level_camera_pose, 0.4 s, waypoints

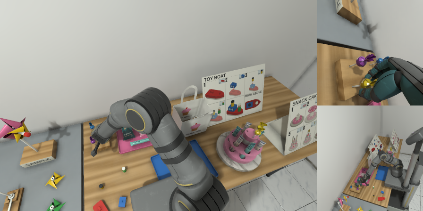R -282 694 393, 13 98 16, -79 0 61, 19, tips 13 25 105, 18 57 105, 3 56 105. Base. Camera 772, 0 75 66, 100 0 0
R430673348513598516421500561019t500500500i500500500m500500500 B500500500

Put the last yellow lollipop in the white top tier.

R430674348512598516421500561026t500496500i500503500m500503500
